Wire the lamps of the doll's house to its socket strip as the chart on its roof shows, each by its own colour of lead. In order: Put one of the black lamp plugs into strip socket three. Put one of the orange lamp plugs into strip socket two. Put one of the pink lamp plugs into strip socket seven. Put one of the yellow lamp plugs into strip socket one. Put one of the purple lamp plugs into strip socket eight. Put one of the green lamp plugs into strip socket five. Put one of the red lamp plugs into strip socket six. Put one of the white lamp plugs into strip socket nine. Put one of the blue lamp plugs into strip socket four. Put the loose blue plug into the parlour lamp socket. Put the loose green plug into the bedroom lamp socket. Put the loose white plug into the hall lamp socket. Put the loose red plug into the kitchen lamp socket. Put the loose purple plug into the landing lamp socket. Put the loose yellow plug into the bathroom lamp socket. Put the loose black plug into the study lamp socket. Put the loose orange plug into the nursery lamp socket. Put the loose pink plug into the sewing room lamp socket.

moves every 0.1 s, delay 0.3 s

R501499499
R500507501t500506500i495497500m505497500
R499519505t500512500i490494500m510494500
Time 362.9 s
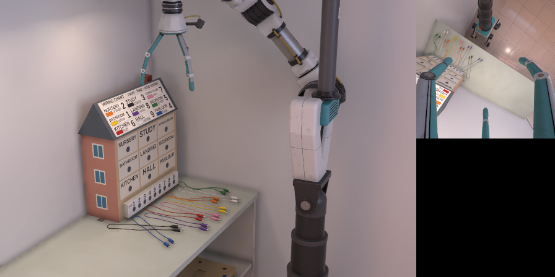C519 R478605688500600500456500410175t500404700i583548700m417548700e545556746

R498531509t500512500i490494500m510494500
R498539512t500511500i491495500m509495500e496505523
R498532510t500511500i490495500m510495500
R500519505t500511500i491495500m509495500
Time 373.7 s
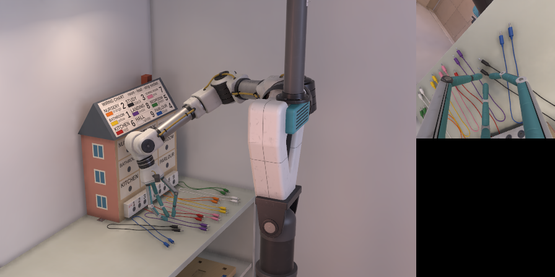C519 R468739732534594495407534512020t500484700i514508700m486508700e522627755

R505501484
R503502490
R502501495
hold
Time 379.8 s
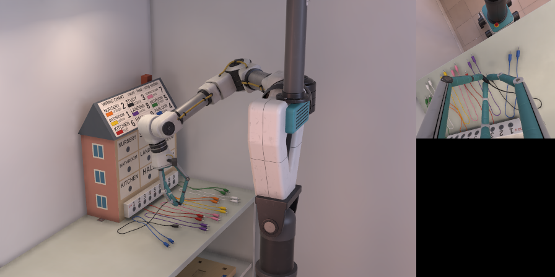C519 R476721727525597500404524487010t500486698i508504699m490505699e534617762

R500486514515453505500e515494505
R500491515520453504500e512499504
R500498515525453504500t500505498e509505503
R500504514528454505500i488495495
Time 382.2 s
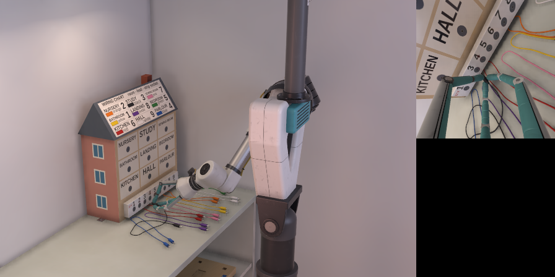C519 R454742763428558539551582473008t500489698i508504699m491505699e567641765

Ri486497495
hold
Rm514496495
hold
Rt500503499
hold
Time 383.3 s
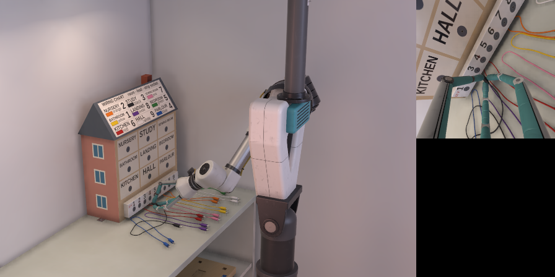C519 R454742763428558539551582472008t500489698i508505699m491505699e567641765

R496496500497499495500
R494497501
R494498502m523491490
R492498503
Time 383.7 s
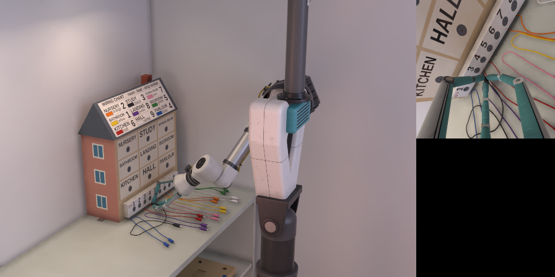C519 R453742764432564536557577470007t500490697i508505699m491505699e567638765

R492498503m524491490
R491497503
R492497503
R493497503i476493490m523491490
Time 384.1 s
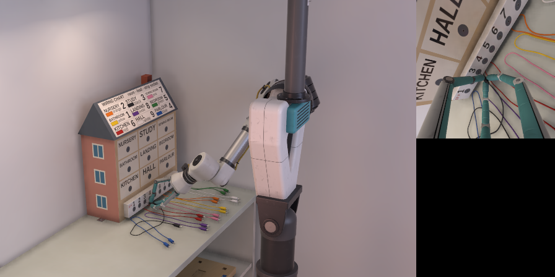C519 R451742765433565535558576470007t500490697i508505699m491505699e565637766

R494498502i477493490
R494498502
R497499500t500506498m523491490
R500499499
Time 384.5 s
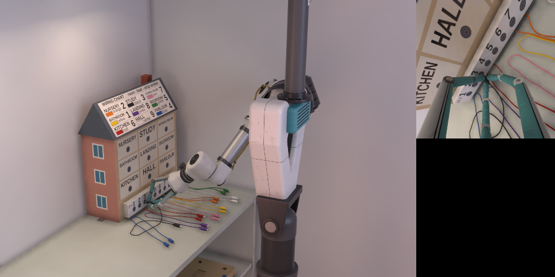C519 R449741766433566535558576469007t500491697i508506699m491506699e564637765

hold
hold
R502500498502500502500t500504499i483494493m518493493e500501500
R503501496503501505500t500501500i494498498m506498498
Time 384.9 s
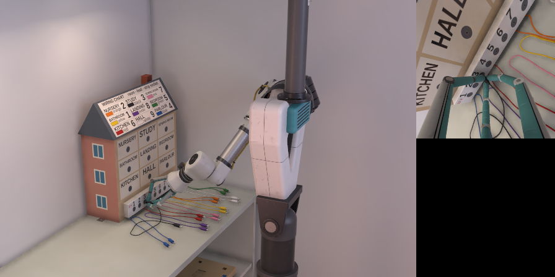C519 R448741766433565535558576469007t500492697i508506699m491507699e563638765

R506502494505501508500t500499500i500501500m499500500
R509503493506501510500i501501500m499501500
R508502494504501509500t500499500i501501500m499501500
Ri501501500
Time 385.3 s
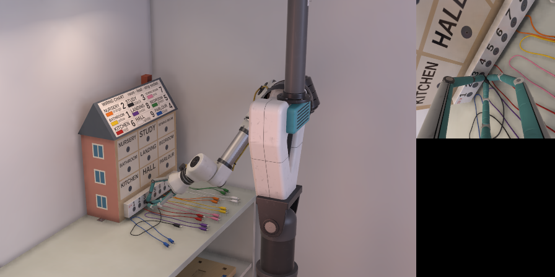C519 R448742766431562537555578471009t500490698i509506699m490507699e563638765

Rm499501500
hold
hold
R501498498t500498502i498498500m502498500
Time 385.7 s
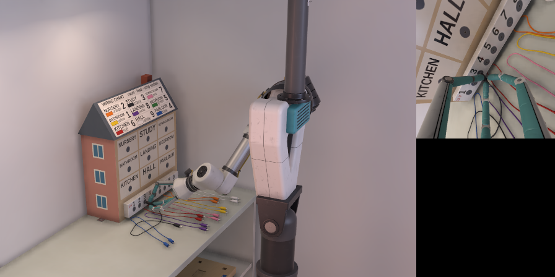C519 R450742765426554540547584474012t500489698i510507699m489507700e565643764

R502499498t500500502i497497500m504496500
Rt500502501i496497500
R500499499501500500500t500504500i496497500m504497500
R499497499t500499500i496497500m505497500
R499496499t500503499i496497498m505497498
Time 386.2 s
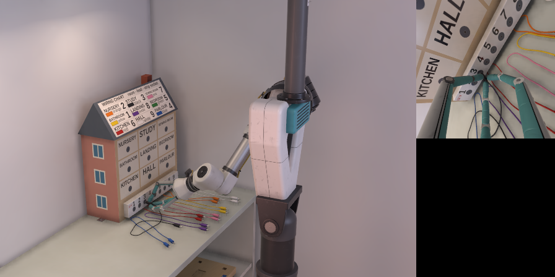C519 R451742765426554540547584474009t500488700i508505699m491505700e565643764

R497495500t500510496i488493494m512493494
R496496501t500517493i481489490m519489490
R496497501t500517494i479488490m521488490
hold
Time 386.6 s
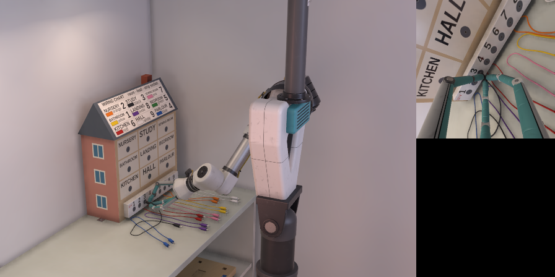C519 R451742765426554540547584474006t500489699i507504700m493504700e565643764

Rt500514495
hold
hold
hold
R497497501
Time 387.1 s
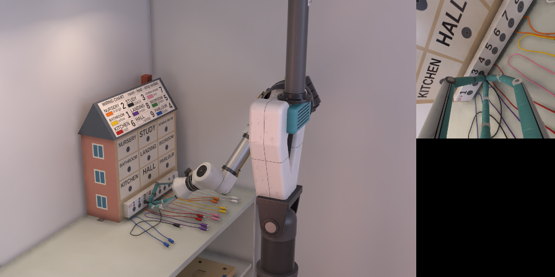C519 R450742765426554540548584474003t500492698i506504699m493504699e565643764

R495497502
R493497503
R492497504
R491496504
R491496504
hold
